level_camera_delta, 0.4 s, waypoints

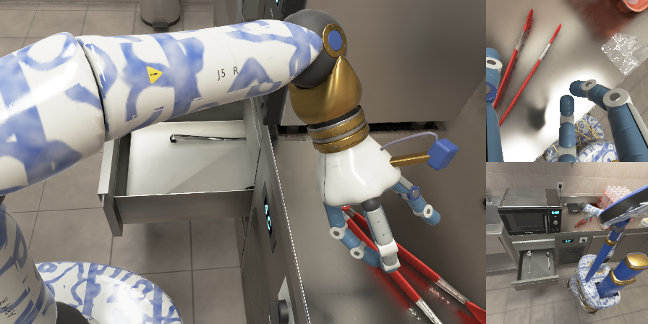R 197 410 208, 46 74 -50, -80 9 -60, 57, tips 0 -86 146, 10 6 147, -10 6 147. Camera 965, 6 77 63, 100 -8 0

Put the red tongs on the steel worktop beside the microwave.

done
